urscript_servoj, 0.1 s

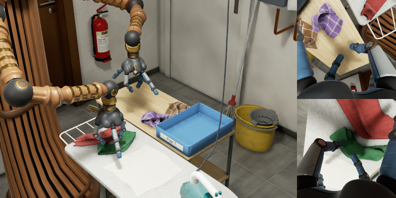R joints 39 67 -112 103 65 -77 20, 564 -104 940, -6 -2 -100, 62 78 -5, 44, tips 0 -31 179, 146 0 158, 0 32 179, -145 0 157. L joints 66 68 -110 126 60 -89 146, 496 242 1038, 0 0 -100, -15 -99 0, 34, tips 0 27 179, 146 0 157, 0 -27 179, -146 0 158. Torso joints 559. Base. Camera 1538 -1377 2124, -44 74 -52, 87 50 -2
servoj([0.6728, 1.1749, -1.9610, 1.7948, 1.1298, -1.3449, 0.3537]) # right
rq_move(198) # right
set_thumb([0.000, -0.031, 0.179]) # right
set_index([0.146, 0.000, 0.158]) # right
set_middle([0.000, 0.032, 0.179]) # right
set_ring([-0.145, 0.000, 0.157]) # right
servoj([1.1503, 1.1796, -1.9148, 2.2057, 1.0516, -1.5475, 2.5476]) # left
rq_move(211) # left
set_thumb([0.000, 0.027, 0.179]) # left
set_index([0.146, 0.000, 0.157]) # left
set_middle([0.000, -0.027, 0.179]) # left
set_ring([-0.146, 0.000, 0.158]) # left
set_torso([0.559])
set_base([0.000, 0.000, 0.0000])

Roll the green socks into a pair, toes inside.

servoj([0.7391, 1.1637, -1.9849, 1.8553, 1.0884, -1.3248, 0.4152]) # right
rq_move(214) # right
set_thumb([0.000, -0.026, 0.178]) # right
set_index([0.145, 0.000, 0.158]) # right
set_middle([0.000, 0.025, 0.177]) # right
set_ring([-0.145, 0.000, 0.158]) # right
servoj([1.1504, 1.1791, -1.9159, 2.2055, 1.0503, -1.5471, 2.5479]) # left
rq_move(210) # left
set_ring([-0.146, 0.000, 0.157]) # left
